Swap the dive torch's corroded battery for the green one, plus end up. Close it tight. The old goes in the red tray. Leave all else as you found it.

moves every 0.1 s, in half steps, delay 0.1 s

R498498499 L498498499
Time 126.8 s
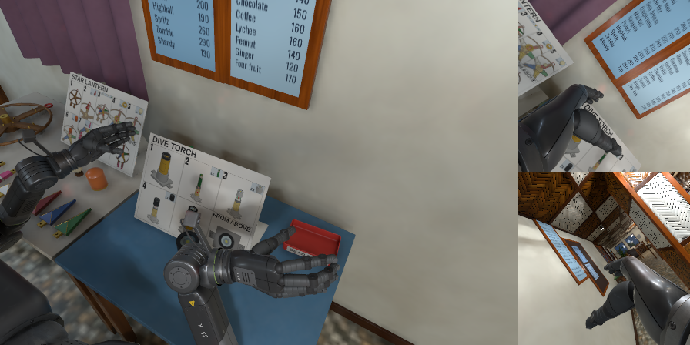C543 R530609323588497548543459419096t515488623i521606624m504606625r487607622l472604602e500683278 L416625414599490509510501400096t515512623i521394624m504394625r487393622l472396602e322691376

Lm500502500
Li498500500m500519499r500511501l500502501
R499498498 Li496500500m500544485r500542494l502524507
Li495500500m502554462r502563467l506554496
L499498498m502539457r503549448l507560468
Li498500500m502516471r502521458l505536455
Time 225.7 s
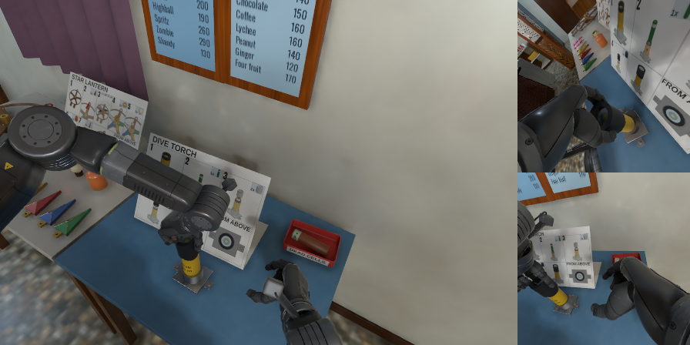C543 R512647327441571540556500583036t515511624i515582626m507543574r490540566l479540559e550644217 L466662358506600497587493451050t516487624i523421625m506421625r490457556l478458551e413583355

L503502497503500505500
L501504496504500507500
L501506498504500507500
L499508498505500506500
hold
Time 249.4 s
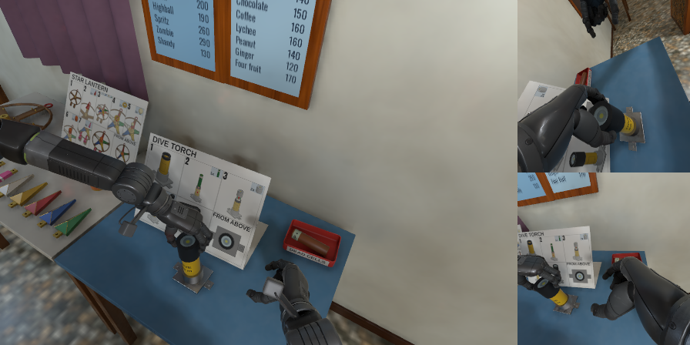C543 R513648327441571540556500583036t515511624i515582626m507543574r490540566l479540559e550644217 L467665358500600500400500504053t515488624i524420625m506420626r490460566l479461560e369591366

Lt502482498i499508499m500508498r500500497
Lt503477496i499510498m500510497r500500497l501500497
L498496499500506500500t503473494i499513498m500513496r500500497
L498498499500526500500t503471493i498514498m500514496r500500497l501499497
L498496499500550500500r500500497
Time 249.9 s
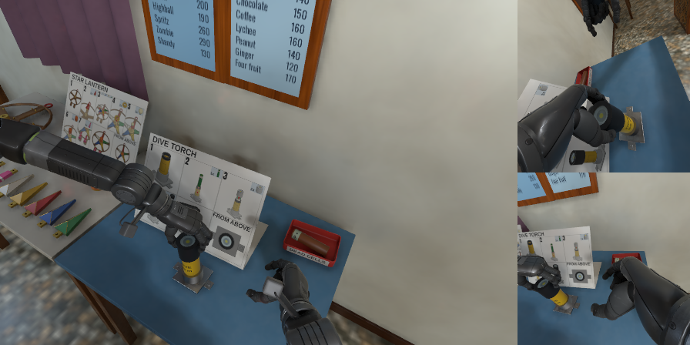C543 R512647327441571540556500583036t515511624i515582626m507543574r490540566l479540559e550644217 L466665358500600500400500505050t516486624i524420625m506420625r490460562l479461556e369591366

L498496499500572500500i498515498r500500497l500500498e503584518
L498496499498586499500r500500497l500500498
L498498499498594499500
L499496498501594498500e558544507
L499496498501584498500t500472494r499499498l500499498
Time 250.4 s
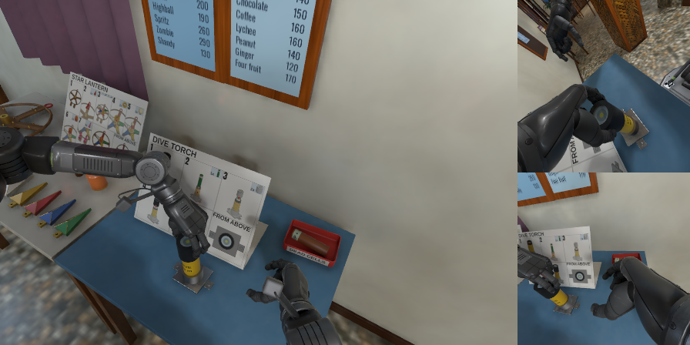C543 R512647327441571540556500583036t515511624i515582626m507543574r490540566l479540559e550644217 L466665358499600500423500564050t516485624i524420625m506420625r491460558l479460553e372607369

L497496497501574498500e563514500
L497496497500568500500
L497498497500568500500r500498499l500499499
L498498499500566500500
L498496499500566500500e566498488
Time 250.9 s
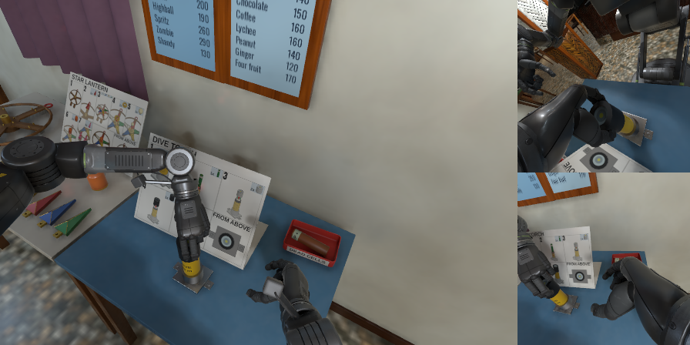C543 R512647327441571540556500583036t515511624i515582626m507543574r490540566l479540559e550644217 L467665358500600500474500596050t516486624i524421625m506421625r490458556l478459551e387612369

L496496499502566501500
L496496499502566501500e559486484
L496498499500566500500
L494496498500564500500t496471493m501513497r500499500e555490483
L494496500500550500500
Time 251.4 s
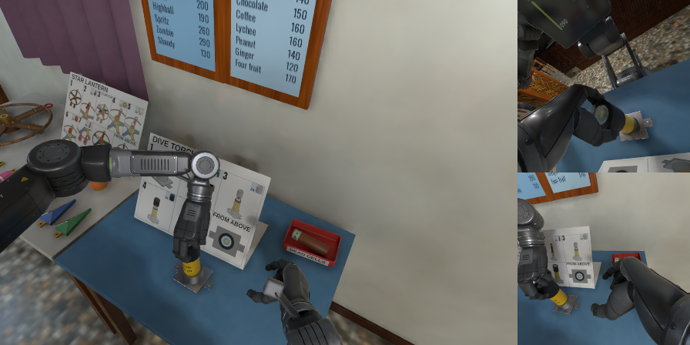C543 R513648327441571540556500583036t515511624i515582626m507543574r490540566l479540559e550644217 L467665358500600500527500596049t522485625i523420625m505422625r490458556l478459551e402611366

L496498501500536500500t490472493
L498498499500500500500t487472493
Lt485472493i500515498
hold
Lt486472493
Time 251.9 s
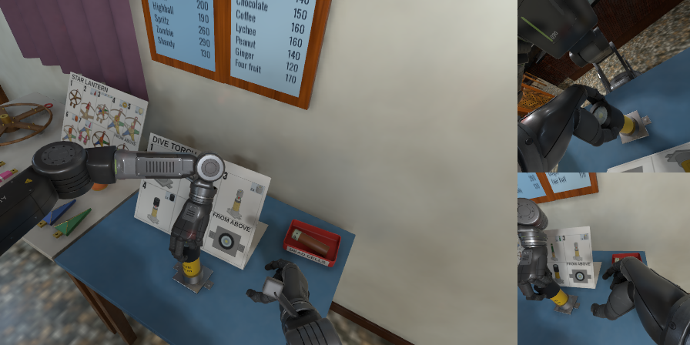C543 R512647327441571539555500583036t515511624i515582626m507543574r490540566l479540559e550644217 L466665358500600500537500593049t522485624i524421625m504421625r490457556l478459551e405611365

hold
L498498499500500500500t484472493
hold
hold
Lt484472492i500514498m503514497
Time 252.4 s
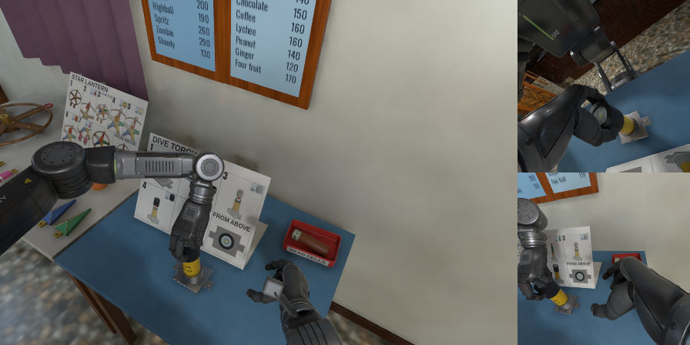C543 R512647327441571540556500583036t515511624i515582626m507543574r490540566l479540559e550644217 L466665358500600499535501594049t520485625i524421625m505421625r490457556l478459551e405611365

hold
Lt491484497i500507499m501508498
Lt499499500i499501500m499501500
Lt500501500i499499500m499500500
Lt499502500i499499500m500499500
Lt498502500i499498500m500498500
Lt499502500i499498500m500497500
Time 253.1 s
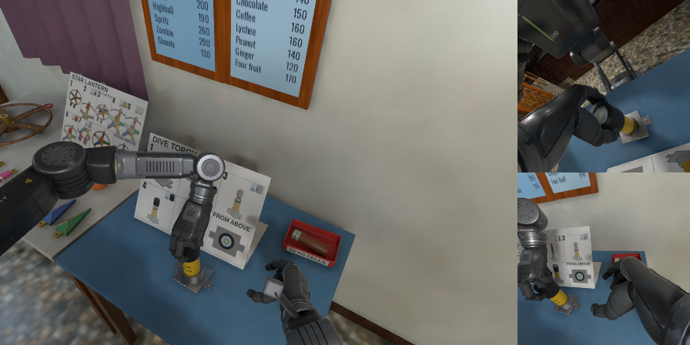C543 R513647327441571540556500583036t515511624i515582626m507543574r490540566l479540559e550644217 L466665358500600499537501593054t522488625i524419625m504419625r490457556l478459551e405611365

Lt497507500i500493500m501493500r500501502l500501501
Lt496506500i500494500m501495500r500500504l500502505
Lt496503500i500497500m502498500r500501503l500501504
Lt497500500i500501500r500502506l501502504
L499488498500502500500t498505500i500496500m501495500l501501504
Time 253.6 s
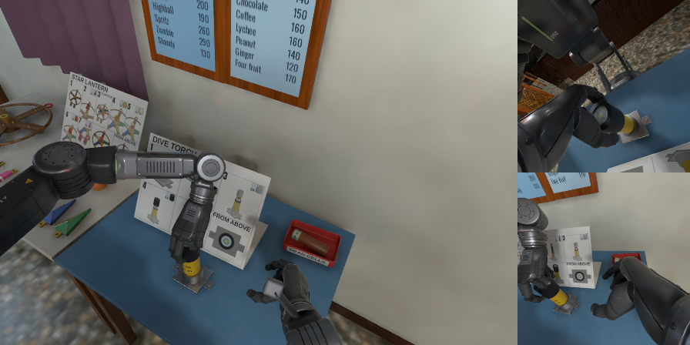C543 R513647327441571540556500583036t515511624i515582626m507543574r490540566l479540559e550644217 L466665358500600500537500593066t517494625i524412625m506413625r490458560l478460555e405611365

L499468498501504498500t498507500i500493500m500492500r500500503l501500504
L499444498r500500502
L497430497r500500502
L487428500496494499500l500500501e489464501
L470440504489486495500
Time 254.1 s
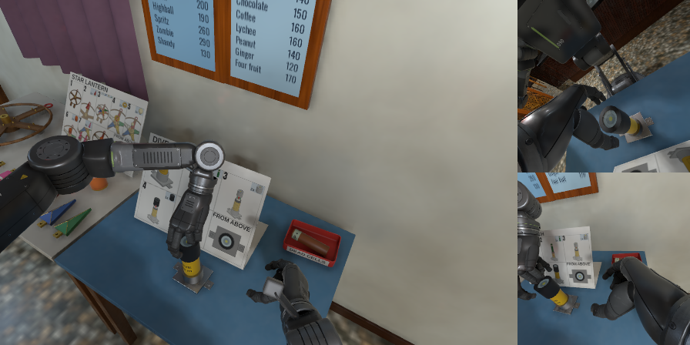C543 R512647327441571540555500583036t515511624i515582626m507543574r490540566l479540559e550644217 L467654358501600500539500592079t515500625i524406626m506406625r490459565l479461559e405607365

L452458509484476489500
L441474510481472486500
L436484511477468485500
L436488511477468485500
L436488511477468485500e396520507
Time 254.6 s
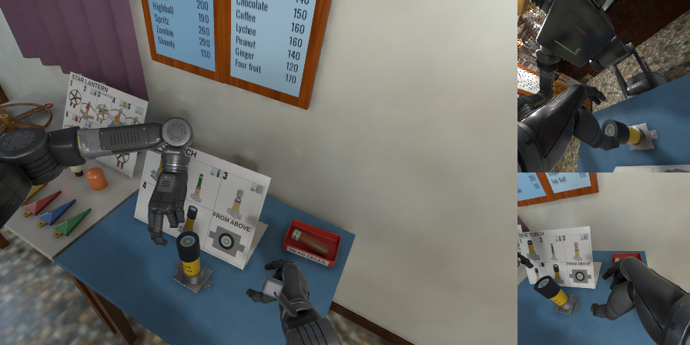C543 R512647327441571540555500583036t515511624i515582626m507543574r490540566l479540559e550644217 L455646359512598487519511598080t515501625i524406626m506406625r490459566l479461560e388606369

L439488509477470485500e398516499
L437488509477470485500
L437490509479470486500
L437490509479470486500
L439490509477468485500
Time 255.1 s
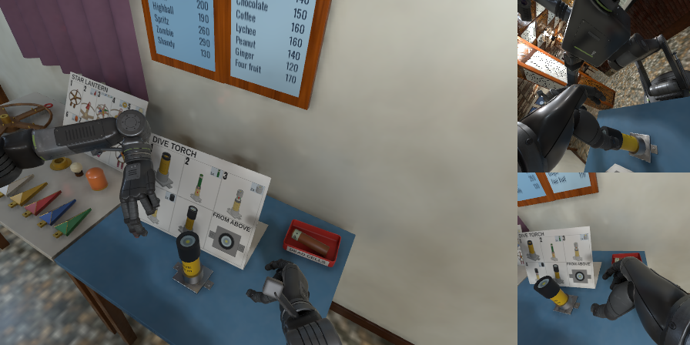C543 R512647327441571540556500583036t515511624i515582626m507543574r490540566l479540559e550643217 L441644361529592475496527596080t515501625i524406626m506406625r490459566l479461560e363611368

L440488507477468485500
L438488507477470485500
L438488507479470486500e410510459
L442492506479472486500
L448492506481474488500
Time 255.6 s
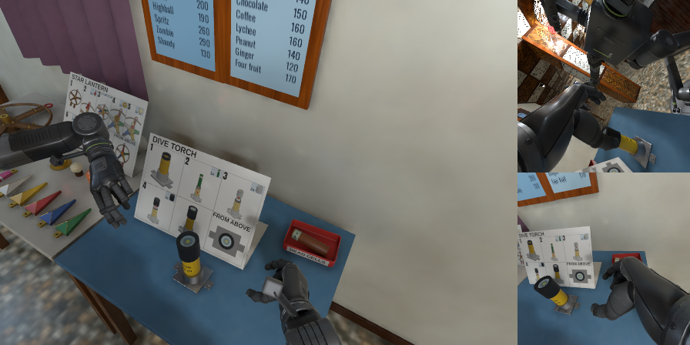C543 R512647327441571539555500583036t515511624i515582626m507543574r490540566l479540559e550644217 L427641363548582469476546586080t515501625i524406626m506406625r490459566l479461560e340616361

L462494503486480492500
L475494501492488493500
L490496499
L498498499498498499500
hold
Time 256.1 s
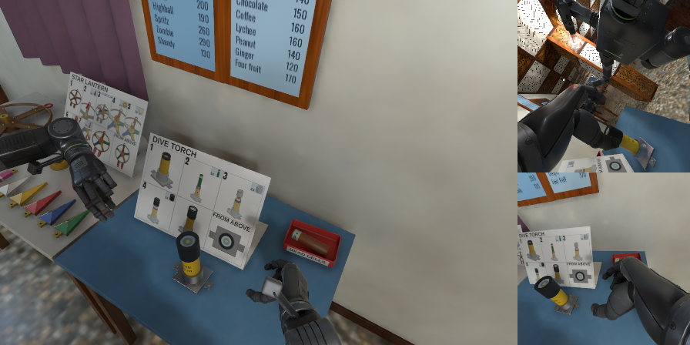C543 R512647327441571540556500583036t515511624i515582626m507543574r490540566l479540559e550644217 L420640364557576468470555578080t515501625i524406626m506406625r490459566l479461560e329617354

hold
hold
hold
hold
L501498498
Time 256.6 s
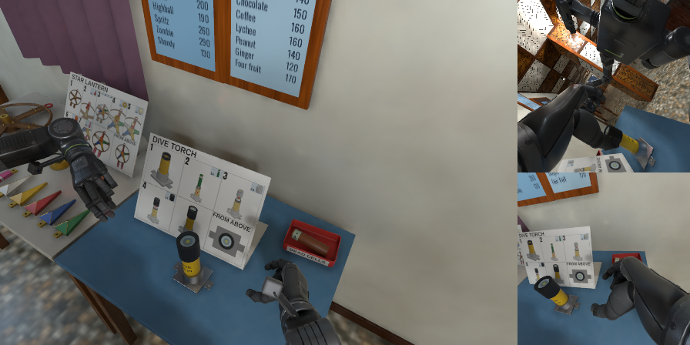C543 R512647327441571540556500583036t515511624i515582626m507543574r490540566l479540559e550644217 L421640364556576468469555577080t515501625i524406626m506406625r490459566l479461560e329617354

hold
hold
L501498498
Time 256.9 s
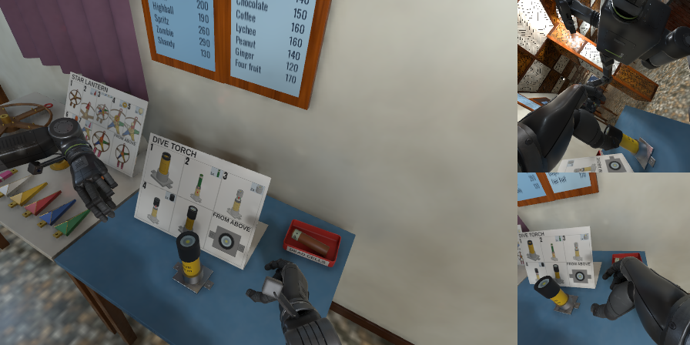C543 R512647327441571540556500583036t515511624i515582626m507543574r490540566l479540559e550644217 L421640364556576468469555577080t515501625i524406626m506406625r490459566l479461560e329617354

done
